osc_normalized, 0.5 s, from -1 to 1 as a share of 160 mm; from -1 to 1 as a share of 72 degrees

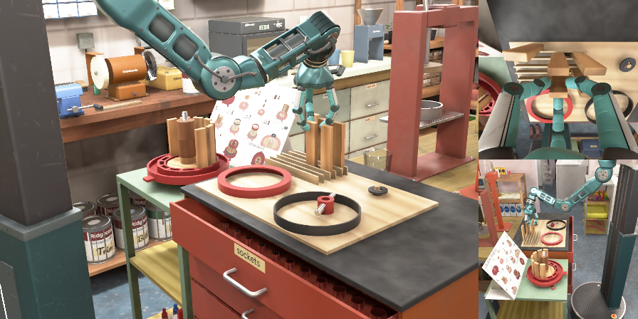R 566 -185 138, 0 0 -100, -70 -72 0, 30, tips 0 -23 153, 20 12 152, -20 12 153. Base. Camera -541 -871 481, 73 61 -32, 63 -77 -4

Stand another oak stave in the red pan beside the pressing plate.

[0.001, 0.000, -0.002, 0.000, 0.000, 0.000, 0.76, 0.000, 0.044, -0.001, -0.024, -0.015, 0.000, 0.039, -0.025, 0.000, 0.000, 0.000, 0.000]
